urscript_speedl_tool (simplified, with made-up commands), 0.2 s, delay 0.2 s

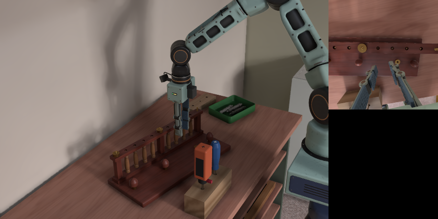R 32 798 1319, 0 100 0, 49 0 87, 37. Base. Camera 938, -2 48 88, 100 4 0

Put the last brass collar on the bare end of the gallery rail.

speedl(in_tool([-0.025, 0.079, 0.115, -0.01, 0.00, 0.36]), a=5)
rq_move(186)
set_base([0.000, 0.000, 0.00])
